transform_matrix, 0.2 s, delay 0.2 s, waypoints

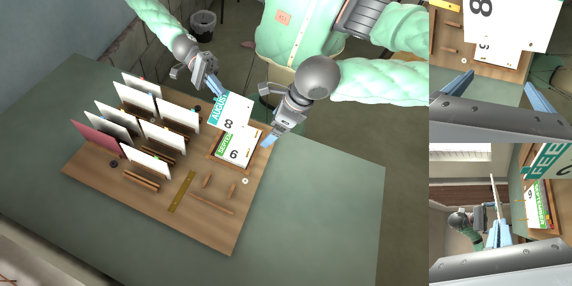R 651 -6 997, 36 93 -11, 15 -17 -97, 3. L 660 173 979, 5 -23 -97, -98 -19 0, 110. Base. Camera 1087 260 1530, -45 -29 -85, -57 82 2
right matrix: 0.922 0.154 0.356 0.651 -0.330 -0.172 0.928 -0.006 0.204 -0.973 -0.107 0.997; gripper: 0.003
left matrix: 0.188 -0.981 0.046 0.660 -0.953 -0.194 -0.233 0.173 0.237 0.000 -0.971 0.979; gripper: 0.110
base: 0.000 0.000 0.000

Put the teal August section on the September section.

right matrix: 0.891 0.022 0.454 0.649 -0.449 -0.108 0.887 0.041 0.069 -0.994 -0.086 0.946; gripper: 0.000
base: 0.000 0.000 -0.001
